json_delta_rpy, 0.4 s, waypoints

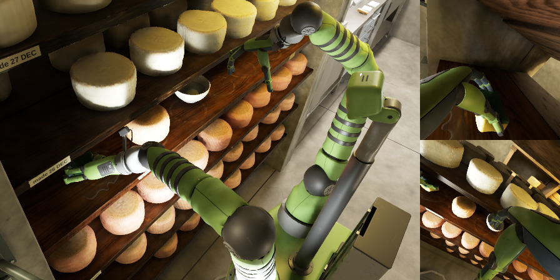R 352 -76 1529, 0 0 -100, 100 0 0, 118, tips 15 -28 141, 23 110 144, 6 110 144. L 628 352 1299, 81 -10 -57, -12 -99 0, 75, tips 15 5 144, 23 -82 144, 6 -87 144. Camera -34 741 2121, 37 -61 -69, -80 -60 10

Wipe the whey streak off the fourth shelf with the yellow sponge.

{"right": {"position": {"x": 0.0, "y": 0.1, "z": 0.0}, "rotation": {"roll": 0.0, "pitch": -0.1, "yaw": 0.0}}, "left": {"position": {"x": -74.7, "y": 73.7, "z": -10.6}, "rotation": {"roll": 0.1, "pitch": 0.0, "yaw": -10.6}, "grip": 0.62, "thumb": {"thumb_x": 0.0, "thumb_y": -0.9, "thumb_z": 0.0}, "index": {"index_x": 1.0, "index_y": 0.1, "index_z": 0.0}, "middle": {"middle_x": -0.1, "middle_y": 2.6, "middle_z": -0.5}}}
